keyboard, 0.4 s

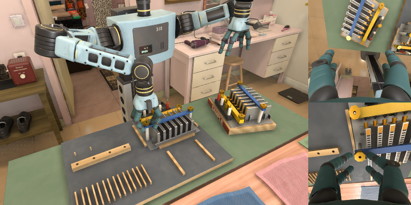R -39 493 587, 3 100 -8, 94 0 33, 31, tips 19 -24 131, 19 24 131, -19 23 131, -19 -23 131. L 343 315 875, 0 100 0, -85 0 -53, 112, tips 19 66 131, 19 -66 131, -19 -66 131, -19 66 131. Base. Camera 607, -2 56 83, 100 3 0

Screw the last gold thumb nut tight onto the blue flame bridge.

R> d11 r1 w10 q45 x1
